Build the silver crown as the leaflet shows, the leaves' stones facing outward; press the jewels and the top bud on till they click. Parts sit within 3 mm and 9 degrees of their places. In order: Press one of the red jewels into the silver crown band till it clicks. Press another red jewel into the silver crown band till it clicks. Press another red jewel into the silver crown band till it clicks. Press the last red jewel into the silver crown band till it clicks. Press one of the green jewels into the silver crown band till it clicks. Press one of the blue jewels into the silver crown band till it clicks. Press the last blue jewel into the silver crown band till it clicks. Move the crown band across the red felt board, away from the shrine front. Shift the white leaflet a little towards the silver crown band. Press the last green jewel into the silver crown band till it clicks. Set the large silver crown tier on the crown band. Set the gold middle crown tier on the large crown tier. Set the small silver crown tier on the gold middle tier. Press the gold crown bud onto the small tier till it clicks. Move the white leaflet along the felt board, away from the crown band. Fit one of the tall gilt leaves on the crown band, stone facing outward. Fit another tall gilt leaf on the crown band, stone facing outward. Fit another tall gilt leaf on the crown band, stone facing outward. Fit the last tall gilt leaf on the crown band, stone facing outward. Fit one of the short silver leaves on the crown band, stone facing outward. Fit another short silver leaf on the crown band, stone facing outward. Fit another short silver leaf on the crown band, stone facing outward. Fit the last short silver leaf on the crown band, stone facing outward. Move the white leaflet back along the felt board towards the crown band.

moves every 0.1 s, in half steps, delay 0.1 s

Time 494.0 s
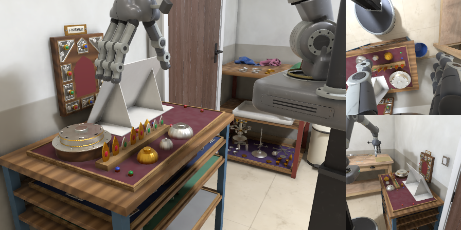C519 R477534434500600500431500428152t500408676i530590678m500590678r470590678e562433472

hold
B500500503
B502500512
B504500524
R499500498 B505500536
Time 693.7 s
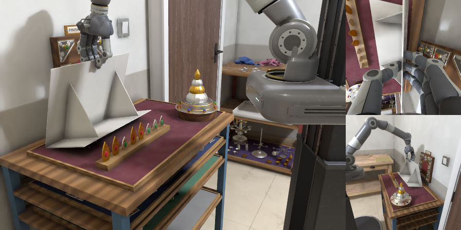C519 R428548534482598510415479549000t500487675i530508677m500509677r470509677e524448491

R541524474502500504500
R539526475502500504500
R534526477502500504500
R526522481502500504500
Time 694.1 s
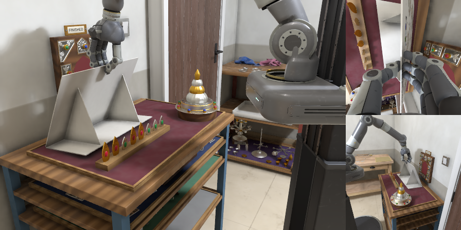C519 R437553528478597512416475548000t500487675i530508677m500509677r470509677e532441486

R515514489i500492497m500497499
hold
hold
Rt500509496i500494497r500495498
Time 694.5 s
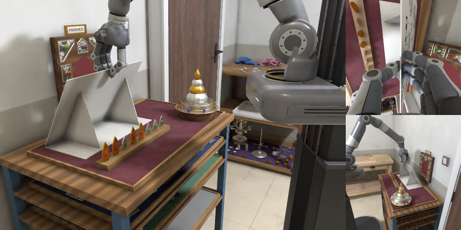C519 R440555526477596513417473548000t500486676i530508677m500509677r470509677e536439485

R497500499t500503499i500498499m500499500r500498499
R497498499t500499500i500501500m500501500r500501500
Rt500498500i500502500m500502500r500502500
R498500501t500497500i500503500m500504500r500504500
Rt500496499i500504500m500505500r500505500
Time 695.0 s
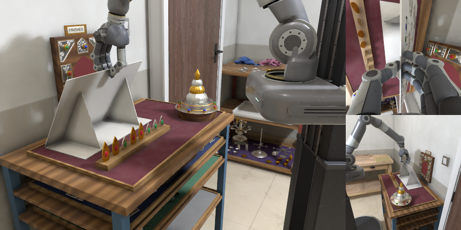C519 R440554526477596513417474548003t500484676i530509677m500510677r470510677e535439485

Rt500488500i500514501m500513501r500513501
Rt500487500i500517501m500515501r500515501
R504492498t500490500
R510480493
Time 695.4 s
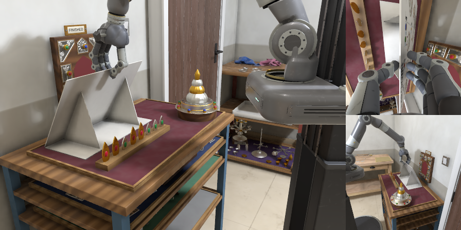C519 R440554526477597513416474548023t500475676i530521678m500521678r470522678e535439485

R515466490m500503500
R519454489
R518450491
R511458495
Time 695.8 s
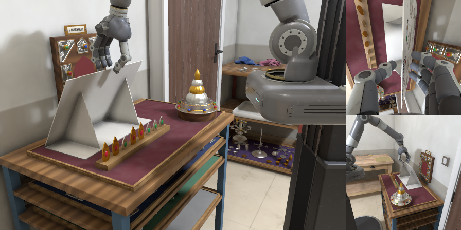C519 R443547525477596513417473548034t500470676i530528678m500528678r470528678e540436483

R504472498
R498488501
hold
hold
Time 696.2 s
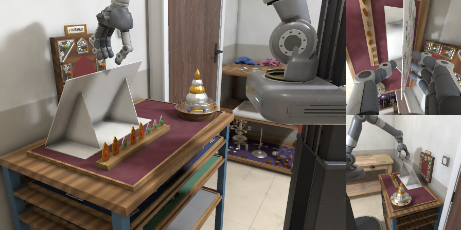C519 R444541524477596513417474548035t500470676i530528678m500528678r470528678e544434481

hold
B497500500
B488500500
R502498499 B479500500
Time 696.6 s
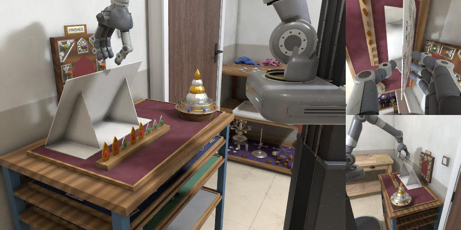C519 R444541524477597513416474548035t500470676i530528678m500528678r470528678e544434481

B480500500
hold
hold
hold
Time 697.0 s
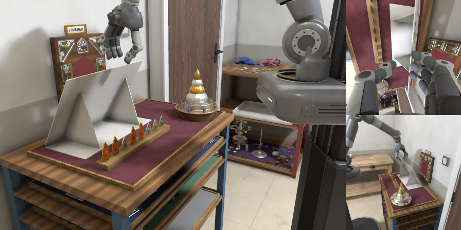C519 R453540524477596513417473548035t500470676i530528678m500528678r470528678e552434481

hold
hold
hold
hold
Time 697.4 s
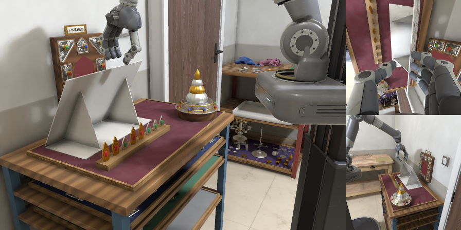C519 R452540524477596513417474548035t500470676i530528678m500528678r470528678e551434481

hold
hold
hold
hold
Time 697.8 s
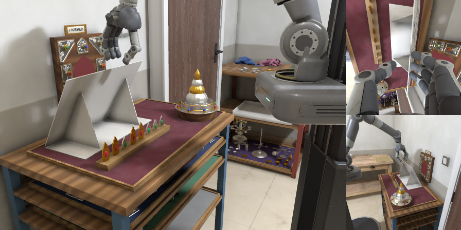C519 R452541524477596513416474548035t500470676i530528678m500528678r470528678e551434481

hold
R500498500e504508498
R500498500e507518497
Re509522496
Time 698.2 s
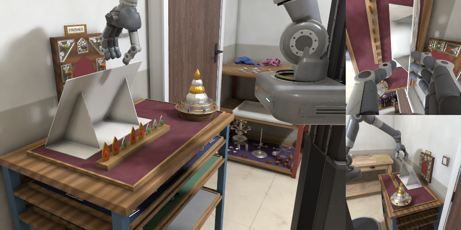C519 R451541524477596513416474548035t500470676i530528678m500528678r470528678e551434481

Re510524498
Re512528497
Re511532495
Re511534495
